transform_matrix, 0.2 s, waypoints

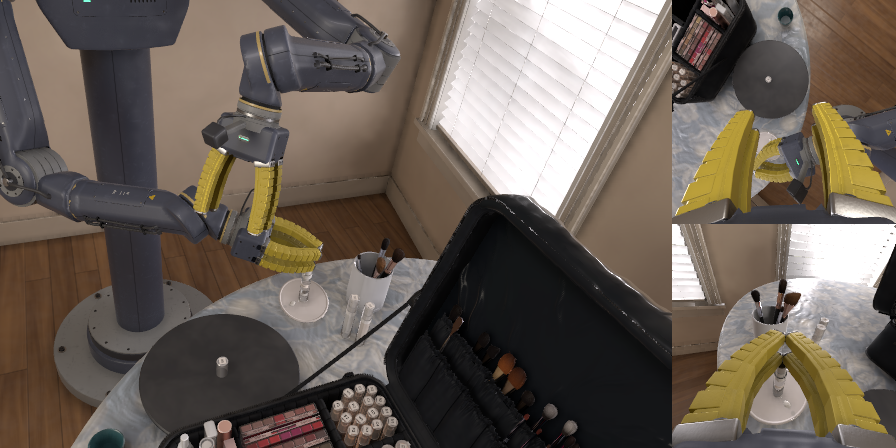R 645 187 868, 56 80 -22, 82 -58 0, 0. L 654 8 1011, 21 -29 -93, -81 -58 0, 71. Camera 1237 -259 1505, -63 50 -60, 52 84 16
right matrix: 0.122 0.818 0.562 0.645 0.181 -0.576 0.797 0.187 0.976 0.004 -0.219 0.868; gripper: 0.000
left matrix: 0.542 -0.814 0.209 0.654 -0.759 -0.581 -0.294 0.008 0.361 0.001 -0.933 1.011; gripper: 0.071

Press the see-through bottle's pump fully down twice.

right matrix: 0.139 0.817 0.559 0.643 0.201 -0.576 0.792 0.185 0.970 0.002 -0.245 0.847
left matrix: 0.543 -0.814 0.208 0.655 -0.759 -0.581 -0.294 0.008 0.360 0.002 -0.933 1.011; gripper: 0.070
